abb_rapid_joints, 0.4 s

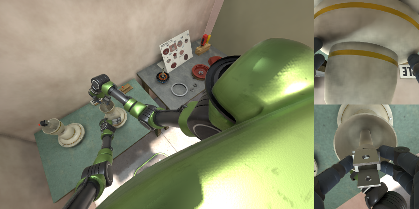R joints -17 29 74 23 -71 143, 655 -2 321, -1 0 -100, -60 -80 1, 29, tips 0 -23 145, 12 23 146, -12 23 146. L joints -20 17 43 -62 -27 -45, 632 25 95, 46 -45 -77, 65 76 -6, 111, tips 0 65 146, 12 -64 147, -12 -64 147. Torso joints 816. Base. Camera 88 -40 1064, 38 -30 -87, -61 -79 0
T_ROB_R: MoveAbsJ [-17.1,29.0,73.8,23.4,-70.8,142.9], vmax, fine, tool0;
T_ROB_R: g_MoveTo 28.8;
T_ROB_R: Set_thumb [0.0,-22.9,145.3];
T_ROB_R: Set_index [11.5,22.9,146.0];
T_ROB_R: Set_middle [-11.5,23.1,146.0];
T_ROB_L: MoveAbsJ [-20.4,17.3,43.4,-62.2,-27.0,-45.3], vmax, fine, tool0;
T_ROB_L: g_MoveTo 111.2;
T_ROB_L: Set_thumb [0.0,64.5,145.5];
T_ROB_L: Set_index [11.5,-63.6,146.8];
T_ROB_L: Set_middle [-11.5,-63.9,146.8];
Set_torso [816.2];
Set_base [0.0,0.0,0.0];

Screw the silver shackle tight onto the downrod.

T_ROB_R: MoveAbsJ [-18.6,27.5,75.8,14.3,-65.9,158.4], vmax, fine, tool0;
T_ROB_R: g_MoveTo 34.0;
T_ROB_R: Set_thumb [0.0,-26.3,145.6];
T_ROB_R: Set_index [11.5,25.9,146.1];
T_ROB_R: Set_middle [-11.5,26.2,146.1];
T_ROB_L: MoveAbsJ [-20.5,19.4,38.8,-66.6,-26.0,-40.3], vmax, fine, tool0;
T_ROB_L: g_MoveTo 111.3;
T_ROB_L: Set_thumb [0.0,64.8,145.4];
T_ROB_L: Set_index [11.5,-63.6,147.3];
T_ROB_L: Set_middle [-11.5,-63.6,146.7];
Set_base [-0.2,0.0,0.0];
